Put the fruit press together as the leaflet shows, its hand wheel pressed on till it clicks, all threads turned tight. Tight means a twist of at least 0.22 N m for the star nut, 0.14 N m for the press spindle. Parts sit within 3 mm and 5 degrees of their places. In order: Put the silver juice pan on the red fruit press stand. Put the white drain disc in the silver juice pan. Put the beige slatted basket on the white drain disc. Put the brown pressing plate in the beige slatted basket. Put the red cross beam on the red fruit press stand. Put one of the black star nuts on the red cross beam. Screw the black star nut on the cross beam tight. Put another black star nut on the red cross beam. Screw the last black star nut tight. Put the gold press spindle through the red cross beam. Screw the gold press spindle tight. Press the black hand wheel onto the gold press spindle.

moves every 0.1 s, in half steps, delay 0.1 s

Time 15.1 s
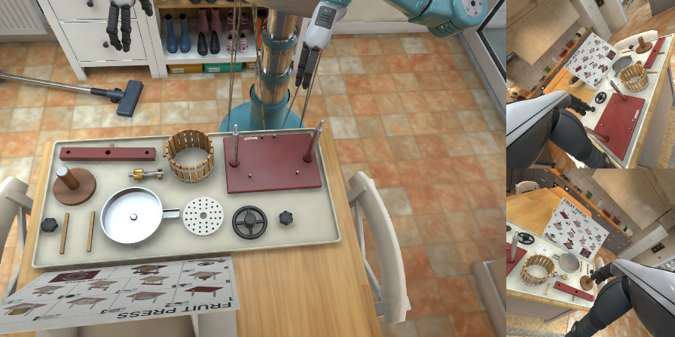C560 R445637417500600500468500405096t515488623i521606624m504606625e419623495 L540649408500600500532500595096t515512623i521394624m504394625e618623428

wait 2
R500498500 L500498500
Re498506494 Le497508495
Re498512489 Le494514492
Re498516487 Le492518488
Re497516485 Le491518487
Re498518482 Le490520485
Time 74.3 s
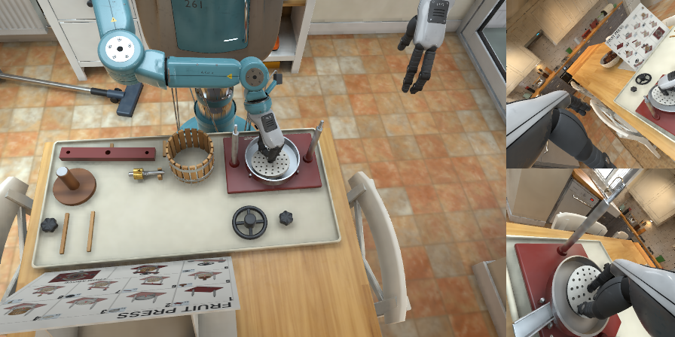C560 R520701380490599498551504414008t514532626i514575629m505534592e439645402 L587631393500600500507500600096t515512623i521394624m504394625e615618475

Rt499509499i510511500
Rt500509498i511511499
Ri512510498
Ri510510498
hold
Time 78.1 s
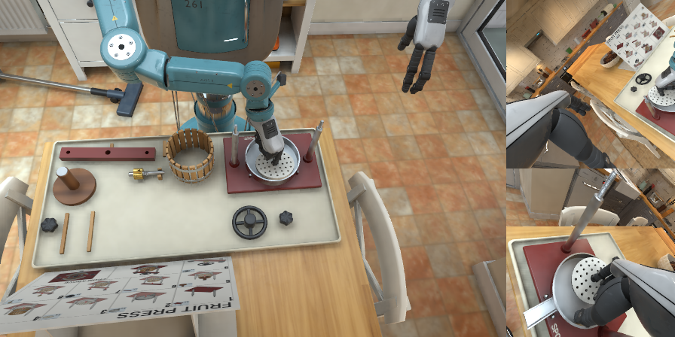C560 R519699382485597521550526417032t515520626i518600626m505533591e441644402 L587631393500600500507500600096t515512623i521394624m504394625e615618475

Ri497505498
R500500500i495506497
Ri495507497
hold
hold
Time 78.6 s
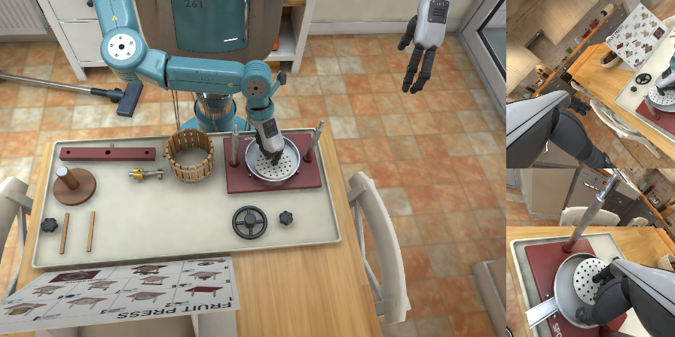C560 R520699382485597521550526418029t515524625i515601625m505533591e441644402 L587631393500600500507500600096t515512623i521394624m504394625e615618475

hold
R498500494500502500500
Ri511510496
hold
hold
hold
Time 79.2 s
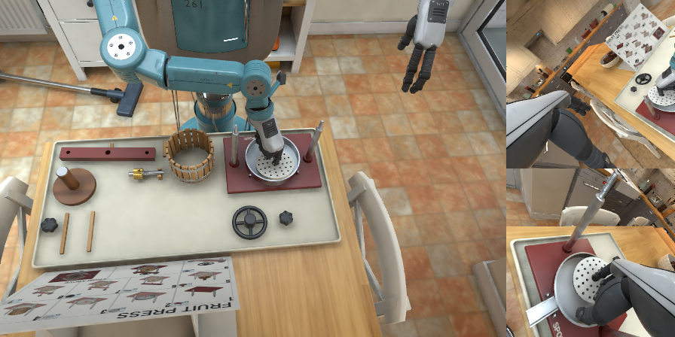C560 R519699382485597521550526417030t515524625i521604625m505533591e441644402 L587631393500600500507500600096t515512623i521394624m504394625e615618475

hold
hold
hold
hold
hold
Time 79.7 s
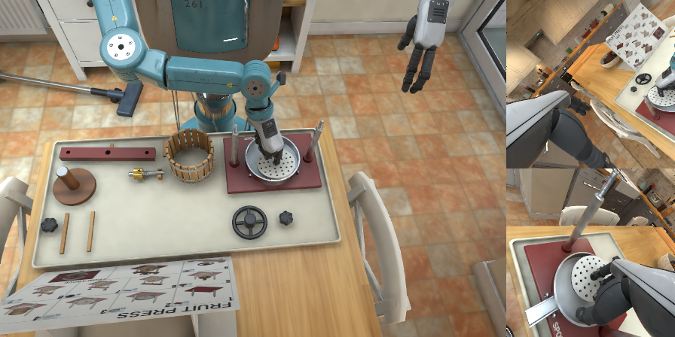C560 R519699382485597521550526417030t515524625i524604625m505533591e441644402 L587631393500600500507500600096t515512623i521394624m504394625e615618475

hold
Ri504508497
Ri504509496
Ri504511496
Ri502512495
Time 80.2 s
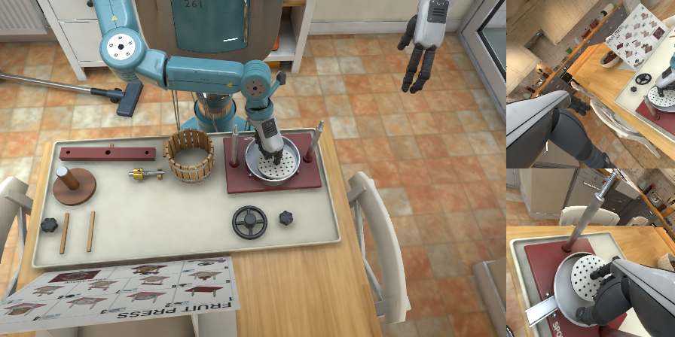C560 R519699382485597521550526417030t515524625i526604625m505533591e441644402 L587631393500600500507500600096t515512623i521394624m504394625e615618475

Ri499513494
Ri497515493
Ri494514494
Ri494511495
Ri496510495
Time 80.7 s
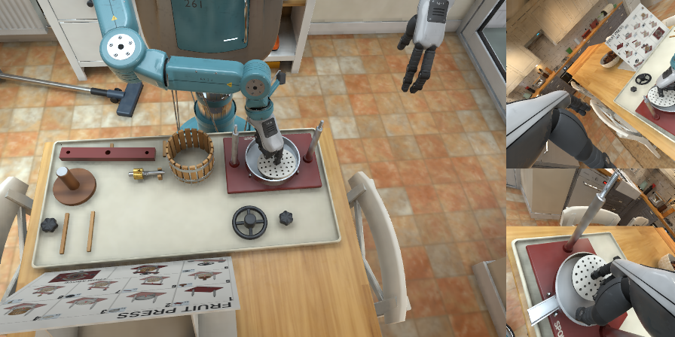C560 R519699383485596522550526418031t515524625i524606624m505533591e441644402 L587631394500600500507500600096t515512623i521394624m504394625e615618475

Ri500508497
Ri504504499
Ri507498501
Ri508495502
R502500496503500501500i507494502
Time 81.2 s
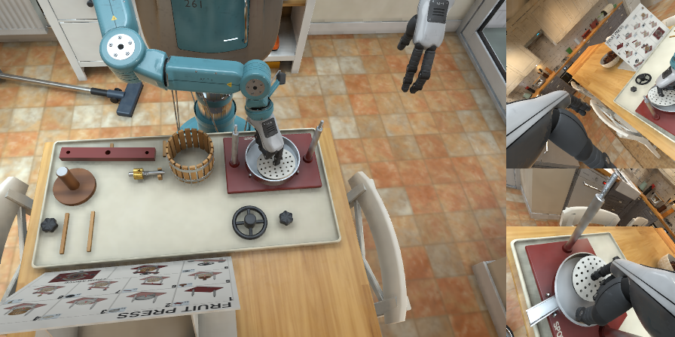C560 R519699382485597521550526417029t515524625i523602625m505533591e441644402 L587631393500600500507500600096t515512623i521394624m504394625e615618475

R501496502508500502500
R499492503511502502500i498502499
R499494506512502504500i494509497
R499496506511500505500t500501500i494510497e512488499
R499496506509500506500i495506498
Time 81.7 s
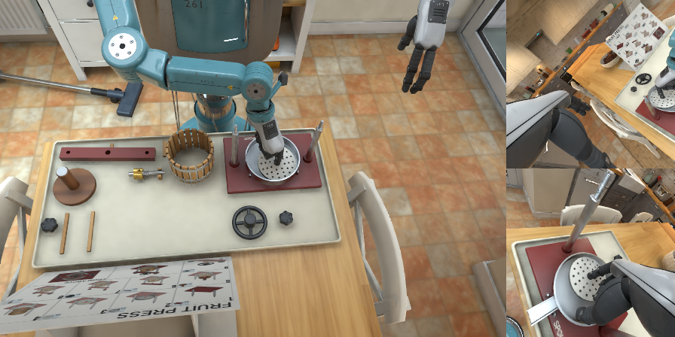C560 R519698383484595528549532419028t515524625i527600626m505533591e443643402 L587631393500600500507500600096t515512623i521394624m504394625e615618475

R498496504506500505500
Ri498501500e503492498
hold
hold
hold
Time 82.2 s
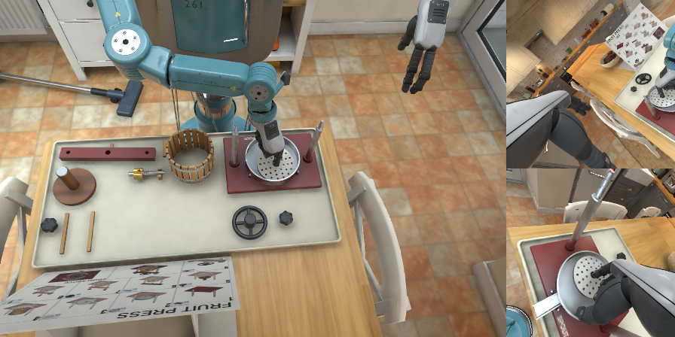C560 R519698384480593532548538421030t515525625i522607624m505533591e444641402 L587631393500600500507500600096t515512623i521394624m504394625e615618475

hold
R494502499
R490502500
R491502504
R496500508
R498500508
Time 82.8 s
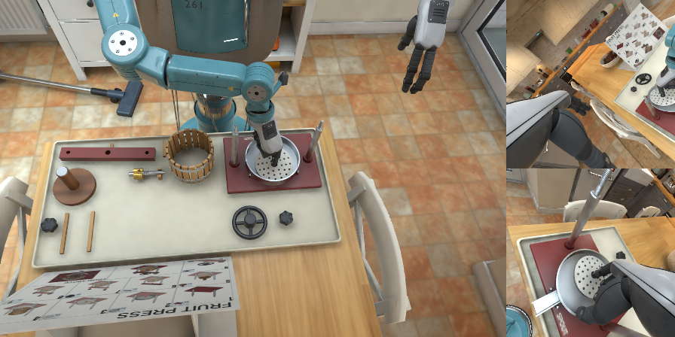C560 R517698384481593532548538421030t515525625i522607624m505533591e443641401 L587631393500600500507500600096t515512623i521394624m504394625e615618475

R500500507i501500500
Ri501498501
Ri502495502
Ri501492503
Ri501491503
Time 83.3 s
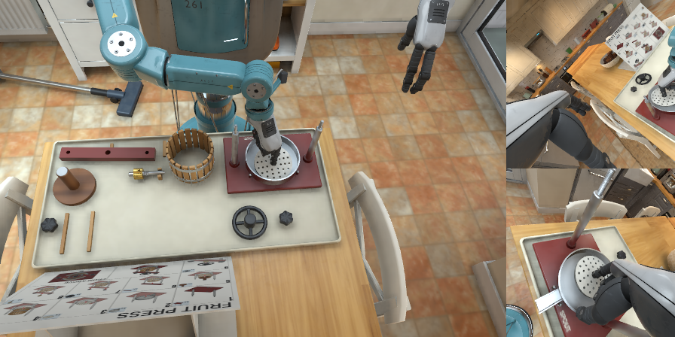C560 R517698385481593532548537420030t515525625i522607624m505533591e442641401 L587631393500600500507500600096t515512623i521394624m504394625e615618475

Ri500495502
Ri499498500
Ri499503499
Ri499509497
Ri500514494
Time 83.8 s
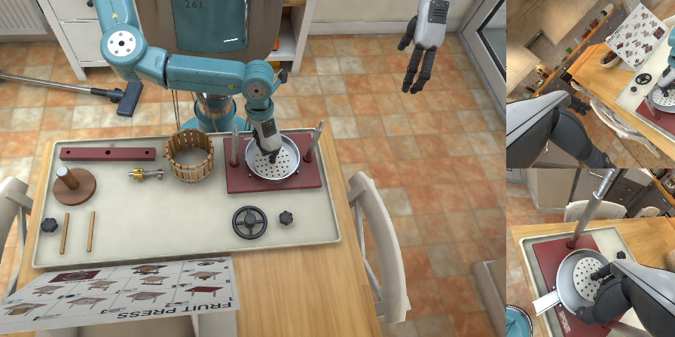C560 R517698385481593532548537420027t515525625i522602626m505533591e442641401 L587631393500600500507500600096t515512623i521394624m504394625e615618475

R500498500i501515493
R503494498i501506498
R506492501i501498501
R503494505i500490504
R500498507
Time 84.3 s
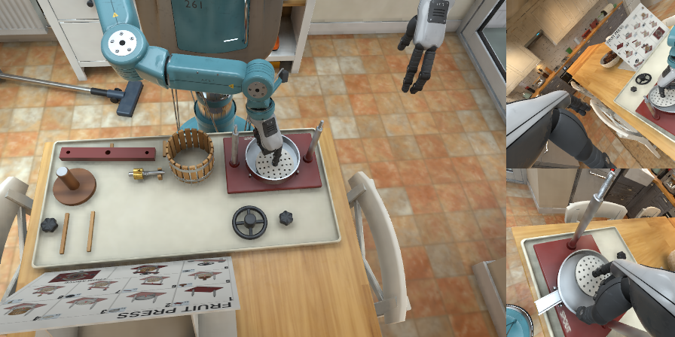C560 R518697385481593532548538421033t515525625i522613621m505533591e443641401 L587631393500600500507500600096t515512623i521394624m504394625e615618475

R498500508i499496502
R498500508t501501499
R500500507i500501500
hold
R499500503
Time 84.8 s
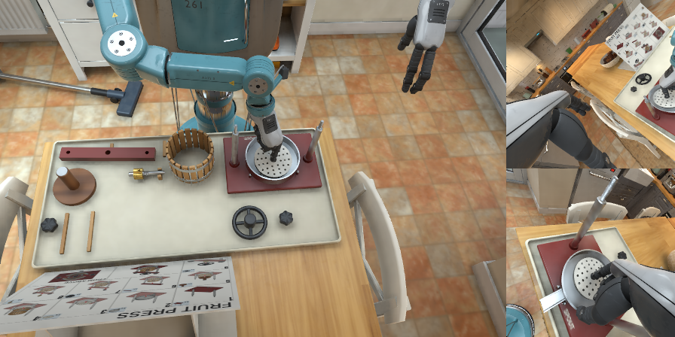C560 R518696387481593532548538420028t515526624i522605624m505533591e442641401 L587631393500600500507500600096t515512623i521394624m504394625e615618475

hold
Ri500501500
hold
hold
R497500502
R495500506
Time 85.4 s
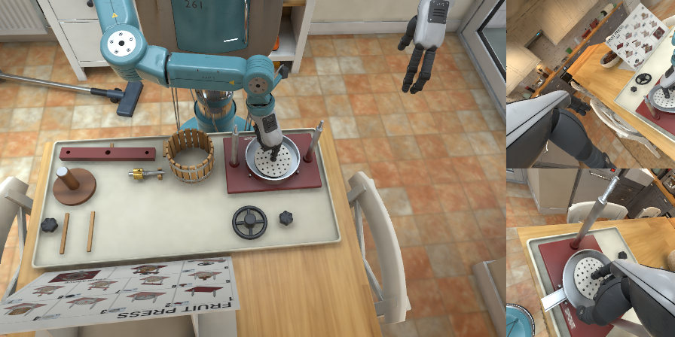C560 R518696388481593532548538421029t516526624i522606624m505533591e442641401 L587631393500600500507500600096t515512623i521394624m504394625e615618475

R496500508
R497500507
hold
hold
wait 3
R498468501495500496500
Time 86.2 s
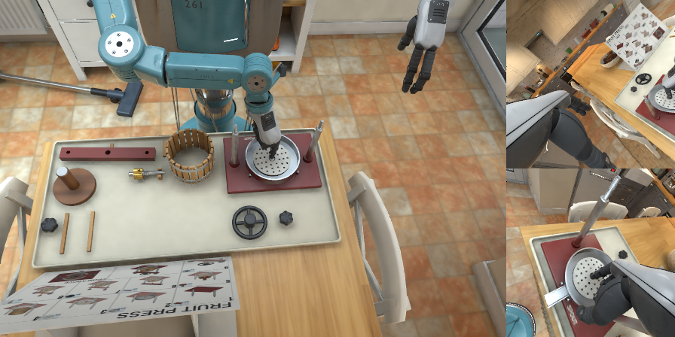C560 R517696389481593532548538421028t515526624i522606624m505533591e441641401 L587631393500600500507500600096t515512623i521394624m504394625e615618475

R498436501488500493500e482456484
R498422501491500494500e485436481
R499428503496500498500e494444487
R500454500
R500482500500500500500
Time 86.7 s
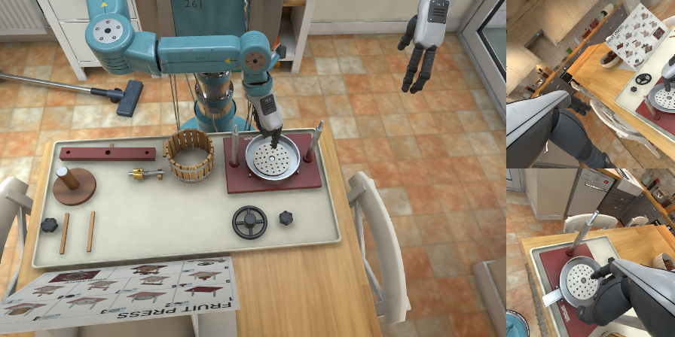C560 R517682389484595527549531418028t515526624i522606624m505533591e438631398 L587631393500600500507500600096t515512623i521394624m504394625e615618475

R500498500
hold
hold
Rt500498501i499503499m500501501
Rt499484503i499509496m500511512
Rt499462498i500517490m499539526
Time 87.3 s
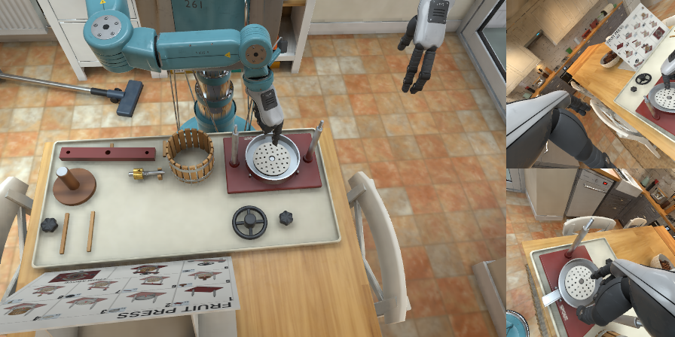C560 R517680389484595527549531418029t515526624i522606624m505533591e439630398 L587631393500600500507500600096t515512623i521394624m504394625e615618475

Rt500448487i500520486m498573523
Rt498454481i500517486m499579506
Rt498472483i500511489m500556493
Rt501488490i500504495m501526491
Rt502496496m500512494
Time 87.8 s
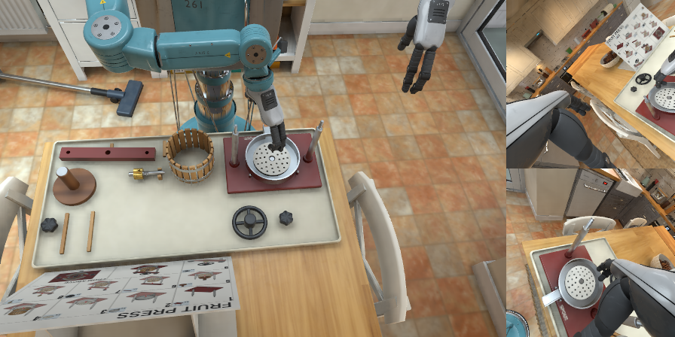C560 R517680389484595527549531419096t513468610i521629609m504619614e439630398 L587631393500600500507500600096t515512623i521394624m504394625e615618475

hold
R499484498t500505505i500494505m500497504e496484498
R493456497499500498500t500510508m500495504e491464494
R470434491495500496500t500504504i500494505m500494505
R432426481488500493500t500503502i500494504m500495504
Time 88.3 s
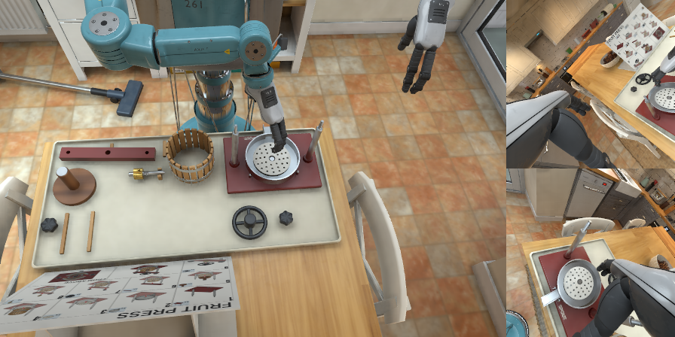C560 R516676389485595526549531418096t515468611i521626611m504626613e438627397 L587631393500600500507500600096t515512623i521394624m504394625e615618475

R398438471483500490500m500496503
R379460464479500487500t500502501i500497502
R374484465479500487500t500502502
R377504465480498489500t500501500m500498500e355510526
R395530470482498491500t500508504i500493503m500495502
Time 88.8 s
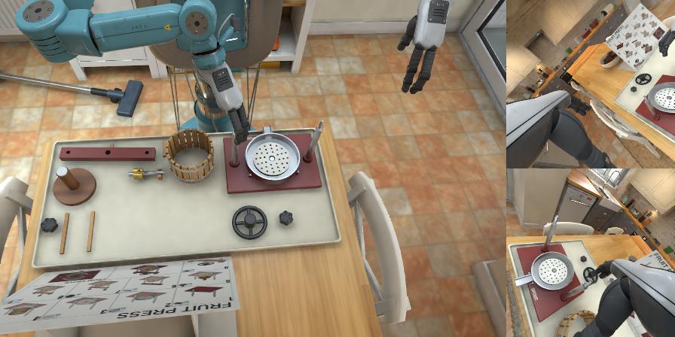C560 R491664381494599511551512415096t515472614i521620615m504621616e409623396 L587631393500600500507500600096t515512623i521394624m504394625e615618475

R417560477486500493500t500501500i500500501m500500501
R447576486492500496500i500502500m500502500
R476576493
R493558497i500501499m500501499
R500528500
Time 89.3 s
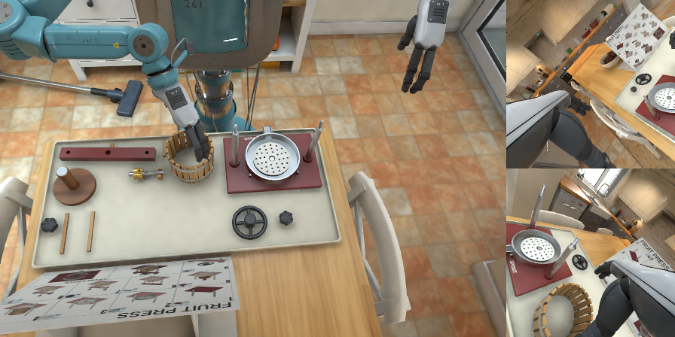C560 R473678375500600500552500415096t515474615i521620616m504620617e387632404 L587631393500600500507500600096t515512623i521394624m504394625e615618475

hold
hold
hold
hold
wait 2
R500520500
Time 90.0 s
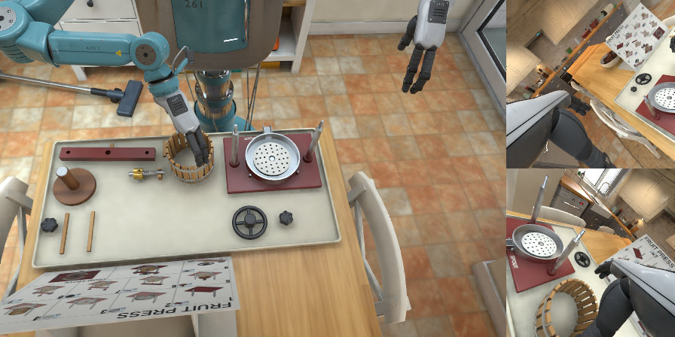C560 R473681375500600500552500415096t515474615i521620615m504620616e387634404 L587631393500600500507500600096t515512623i521394624m504394625e615618475

R500540500
R500548500
R500544500e501518504
R498542501e501516504
R500536500e501516504
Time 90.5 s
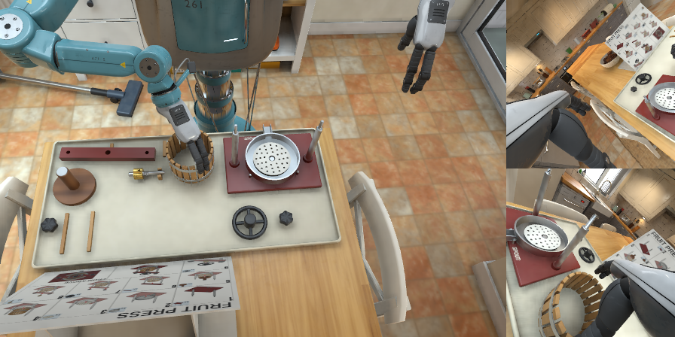C560 R473691375500600500552500415096t515474615i521620615m504620616e387638405 L587631393500600500507500600096t515512623i521394624m504394625e615618475

R500524500
hold
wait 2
Ri500495503m500495503
hold
Ri500495503m500496503
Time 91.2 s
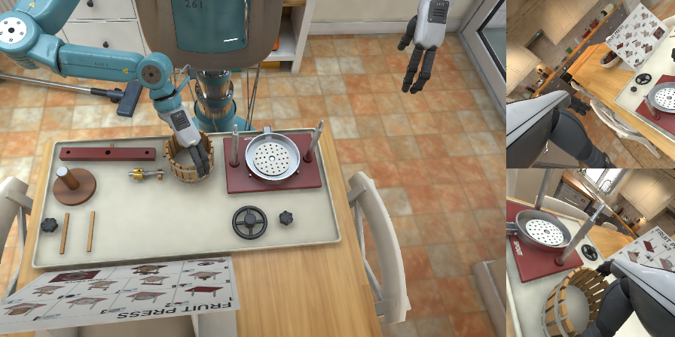C560 R473695375500600500552500415096t515474614i521619616m504620617e387640406 L587631393500600500507500600096t515512623i521394624m504394625e615618475

Ri500496503m500496503
Rm500496503
Ri500502499m500495503
Rm500495503
Rm500495503
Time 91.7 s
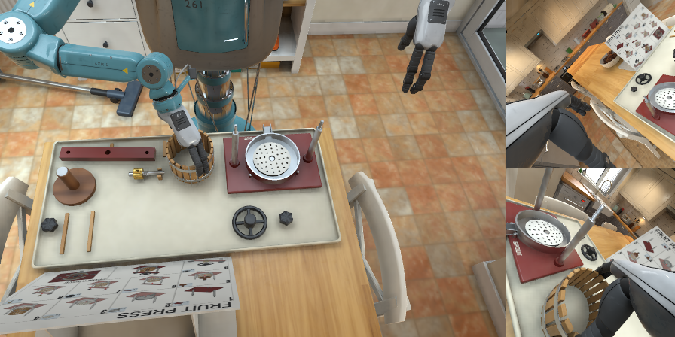C560 R473695375500600500552500415096t515474614i521616618m504611622e387640406 L587631393500600500507500600096t515512623i521394624m504394625e615618475

Rm500498501
Rt500505503i500495503m500498500
Rt500512506i500490504m500496500
Rt500516506i500488504m500494500
Rm500493501
Rt501514505i499489504m500491502
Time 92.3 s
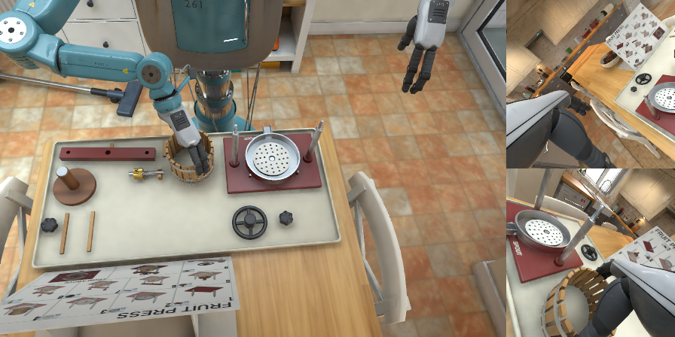C560 R473695375500600500552500415096t515479617i521612620m504609623e387640406 L587631393500600500507500600096t515512623i521394624m504394625e615618475

Rm500490502
Rt500511504
hold
R500498500
R500480500
R502464499t499510503i500487505
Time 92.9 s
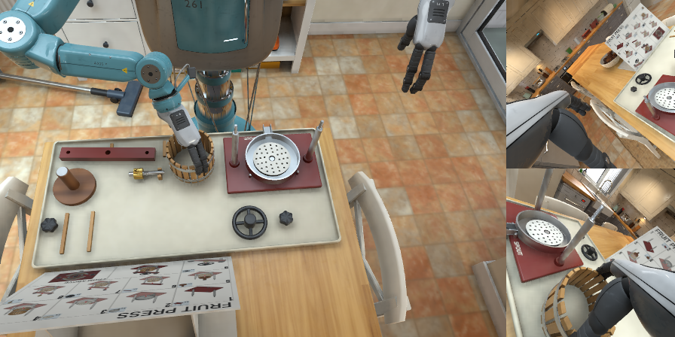C560 R473694376500600501552501415096t516481619i521613619m503610624e387640406 L587631393500600500507500600096t515512623i521394624m504394625e615618475

R500468500
R500486500
R500496500t498509502m502489502
hold
hold
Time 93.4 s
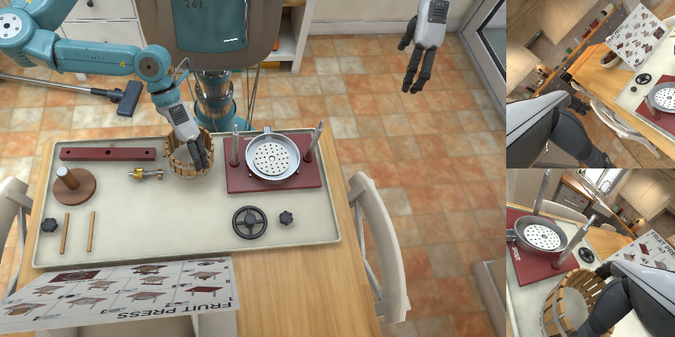C560 R473689375500600500552500415096t516482620i522612620m504610624e387638405 L587631393500600500507500600096t515512623i521394624m504394625e615618475

R500478500t497507502
R500462500
R500470500
R500490500
hold
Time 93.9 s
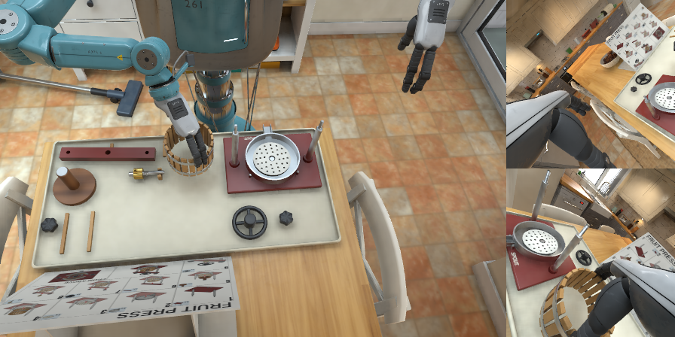C560 R473684375500600500552500415096t515481619i522612620m504609624e386636405 L587631393500600500507500600096t515512623i521394624m504394625e615618475

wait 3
Rt498507502i498488504m501488502
hold
hold
R500468500
R500432500e502460492
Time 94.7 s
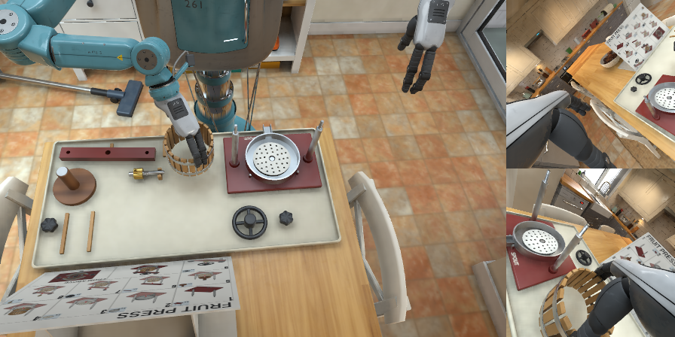C560 R473684375500600501552501415096t515481619i522612620m504609625e387636405 L587631393500600500507500600096t515512623i521394624m504394625e615618475

R500400500e500442490
R500384500e505434489
R500372500e506432491
R503370501e512430492
R507370500e519432492
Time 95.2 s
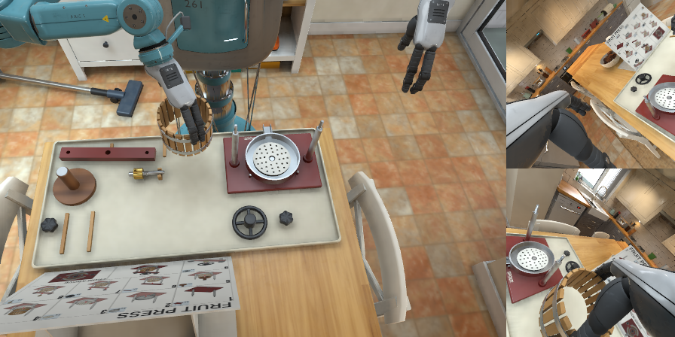C560 R473656375500600500552500415096t515481619i522612620m504609625e387622403 L587631393500600500507500600096t515512623i521394624m504394625e615618475

R519376499e532432490
R550396502499498498500e559438484
R583422504496496498500e585446479
R610466505496496498500e599470478
R622502504498496497500e603490481
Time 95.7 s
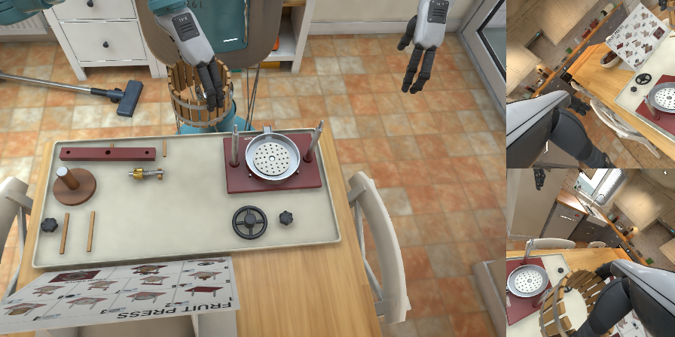C560 R485630376501600499554499416096t515481619i522612620m504609625e399605399 L587631393500600500507500600096t515512623i521394624m504394625e615618475

R622528504498496497500e606506486
R617538505498494497500e596512492
R607552504498494497500
R594566503497496495500t499507502i498487504m501487502
R572580502
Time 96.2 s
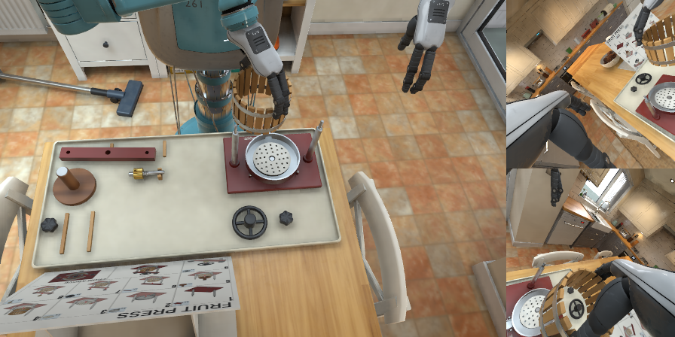C560 R515639377503600498557497418096t515481619i522612620m504609625e426606396 L587631393500600500507500600096t515512623i521394624m504394625e615618475

R549590501498498497500
R529594500
R514596500e509550499
R506594501e500548500
R501592502e498548501
